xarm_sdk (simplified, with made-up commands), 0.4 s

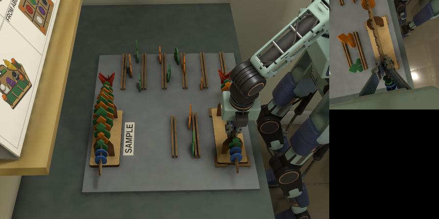R 395 295 94, -2 -25 -97, -100 9 -1, 3. Base. Camera 672 1150 1097, -6 -69 -72, -99 10 -1
arm.set_servo_cartesian([394.8, 295.1, 94.3, -179.7, -14.8, -95.1])
arm.set_gripper_position(19)
base.move(0.0, 0.0, 0.0)

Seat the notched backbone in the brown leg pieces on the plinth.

arm.set_servo_cartesian([394.8, 295.2, 95.3, -179.8, -15.3, -95.1])
arm.set_gripper_position(0)
